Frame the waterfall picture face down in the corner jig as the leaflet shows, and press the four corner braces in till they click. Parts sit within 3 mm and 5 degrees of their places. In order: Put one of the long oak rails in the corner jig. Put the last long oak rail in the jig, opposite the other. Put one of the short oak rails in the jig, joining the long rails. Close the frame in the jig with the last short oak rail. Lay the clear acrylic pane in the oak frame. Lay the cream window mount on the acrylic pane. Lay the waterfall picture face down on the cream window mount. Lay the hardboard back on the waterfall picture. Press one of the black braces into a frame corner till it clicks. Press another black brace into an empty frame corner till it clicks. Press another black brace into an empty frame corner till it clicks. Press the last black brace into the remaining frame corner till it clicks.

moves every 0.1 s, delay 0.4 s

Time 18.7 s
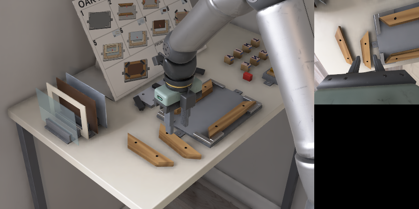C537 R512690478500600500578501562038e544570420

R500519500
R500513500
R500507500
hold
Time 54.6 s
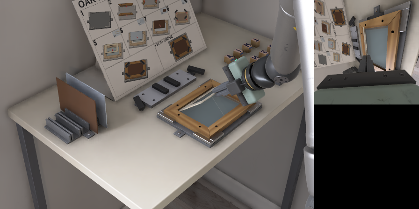C537 R539683508446567551549574454015e562570427

R503507497
R504511496
R505513495
R505514495
R504514496
R503513497
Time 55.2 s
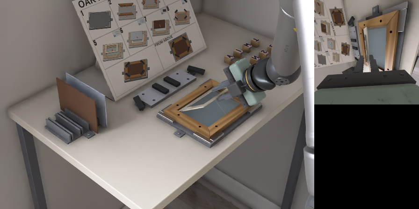C537 R540685507446567551549574454017e562570428

R503510498
R504506497
R505502495
R505500494
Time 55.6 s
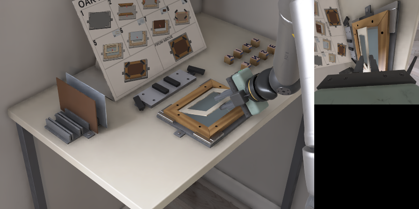C537 R542691505446567551549574454017e562573432

R505499495
R505496496
R505493496
R503494497
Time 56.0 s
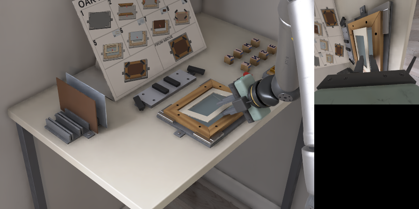C537 R543694504446567551549574454017e563574433

hold
hold
hold
R490498500499495497500
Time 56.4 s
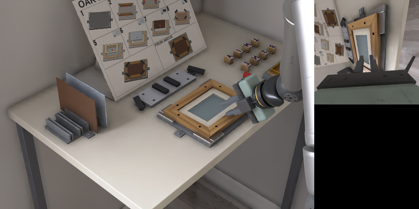C537 R546692502446567551549574454017e564573431

R479496500498490495500
R467494500498485492500
R458492501497481490500
R452490501497479488500
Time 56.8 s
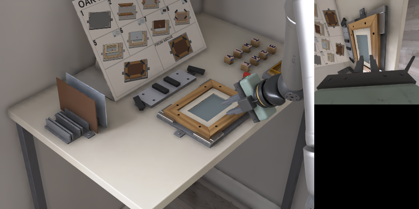C537 R546691501446568550550574454017e564572431

R452490501497478487500
R452489501498477487500e468505495
R452489501498477488500
R452490500499477488500
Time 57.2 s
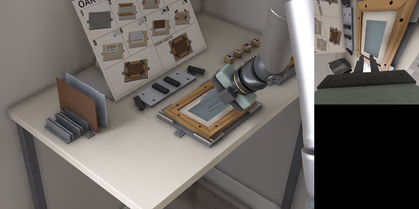C537 R529688501445576533569564466017e559571428

R454490502500478487500
R453490502500478487500
R454490502500477487500
R455489503501477487500
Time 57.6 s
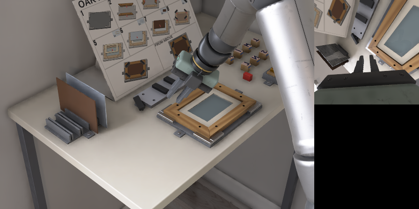C537 R508683502453587513587548493017e546573426

R454489503502478488500
R453489503503478488500
R454489504504477488500
R455489505504478489500
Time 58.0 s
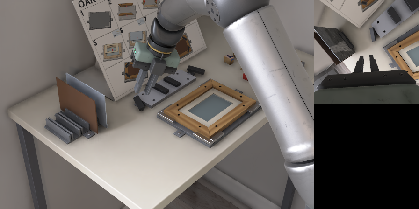C537 R487679502469595499592530525017e532580426

R458489505504480490500
R468492504503484493500
R478495503502489495500
R489497502502495498500
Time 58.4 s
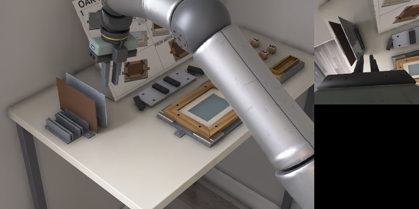C537 R467674504489599497582511556017e518593428

R496499501
hold
hold
hold
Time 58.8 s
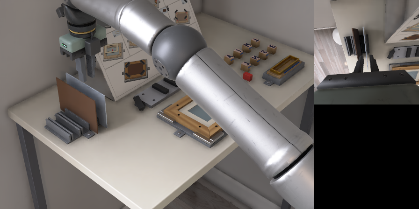C537 R454671505500600500569500573017e510609433

hold
R500508500
R500517500
R500519500
R500516500
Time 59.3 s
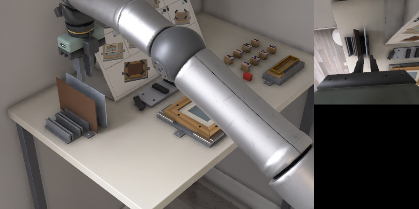C537 R454670505500600500569500573017e509610433

R500509500
R500503500
hold
hold
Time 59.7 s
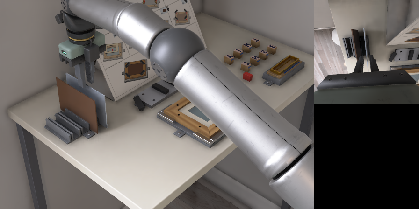C537 R454675505500600500569500573017e509611433

R500500500500500500494
hold
hold
R500500500500500500496
hold
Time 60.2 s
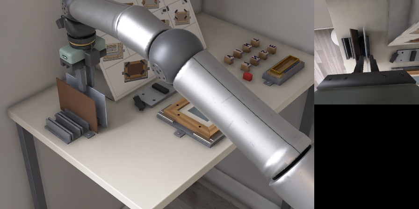C537 R454678505500600500569500573017e509611433

R500500500500500500497
hold
hold
R500498500
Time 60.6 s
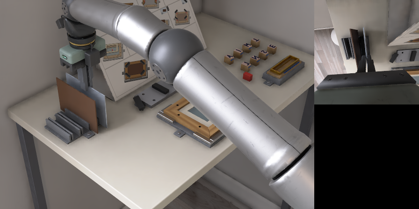C537 R454678505500600500569500573004e509611433

R500490500
R502482498500500500504
R511479489
R522481479e507455472
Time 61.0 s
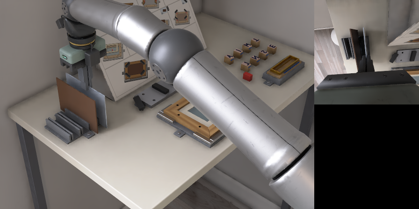C537 R454678505500600500569500573001e509611433

R532486472500501500500e512449466
R538492470499503501500e518451468
R542496476497509505500
R545499485496516508500
